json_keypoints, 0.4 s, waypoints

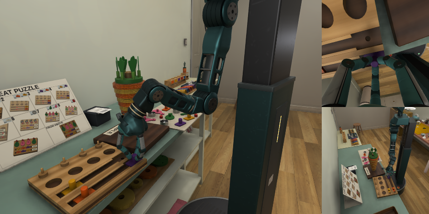R 166 381 810, 4 1 -100, -54 -84 -2, 14, tips 0 -17 152, 12 7 152, -13 8 152. Base. Camera -354 741 1185, 69 -66 -30, -70 -72 -3
{"arm": {"points": [162.0, 380.3, 930.0, 175.4, 395.1, 810.5, 157.1, 366.9, 809.6], "thumb": [0.0, -16.6, 151.9], "index": [11.7, 6.8, 152.0], "middle": [-13.2, 7.6, 151.6]}, "base": [0.0, 0.0, 0.000]}

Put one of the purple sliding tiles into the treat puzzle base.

{"arm": {"points": [162.5, 411.6, 928.2, 168.2, 419.7, 808.1, 157.2, 402.8, 808.2], "thumb": [0.0, -0.5, 143.9], "index": [-2.2, -7.2, 141.9], "middle": [0.7, -5.4, 142.6]}}
